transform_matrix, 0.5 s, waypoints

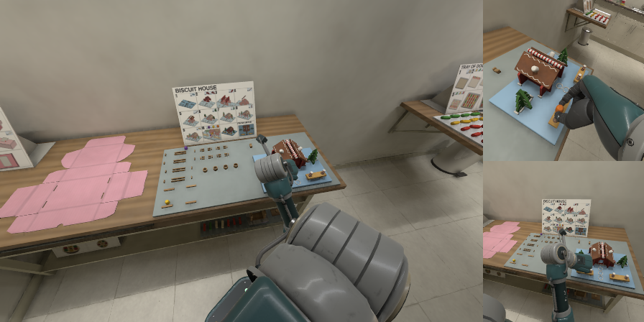R 296 -431 113, 35 -14 -92, -39 -92 -1, 5, tips 15 31 125, 16 59 126, 7 44 66, -10 42 59, -22 41 53. Base. Head -43 49. Camera 108 -57 631, 48 -45 -75, -68 -73 0
matrix: 0.852 -0.386 0.353 0.296 -0.360 -0.922 -0.142 -0.431 0.380 -0.006 -0.925 0.113; gripper: 0.005; thumb: 0.015 0.031 0.125; index: 0.016 0.059 0.126; middle: 0.007 0.044 0.066; ring: -0.010 0.042 0.059; little: -0.022 0.041 0.053
base: 0.000 0.000 0.000
head: -0.750 0.849

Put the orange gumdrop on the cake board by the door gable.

matrix: 0.786 -0.524 0.328 0.248 -0.486 -0.852 -0.197 -0.517 0.383 -0.005 -0.924 0.087; gripper: 0.000; thumb: 0.016 0.040 0.123; index: 0.017 0.050 0.124; middle: 0.007 0.044 0.067; ring: -0.010 0.042 0.060; little: -0.021 0.041 0.054
head: -0.748 0.849
